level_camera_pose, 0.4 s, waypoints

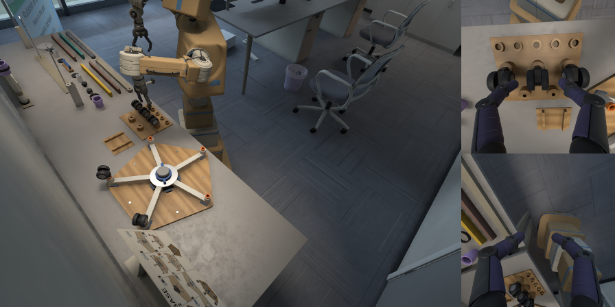R -500 878 1585, 0 100 0, 95 0 32, 46, tips 0 -31 146, 0 31 147. L -401 951 1127, 4 100 3, 69 0 -72, 68, tips 0 43 146, 0 -42 146. Base. Camera 1067, 7 76 64, 100 -9 0
R375720646500600500595500532046t500500500i500500500 L400738532504600503569500428068t500500500i500500500 B500500500

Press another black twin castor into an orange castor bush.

L399740532504600504570500429059t500495500i500505500
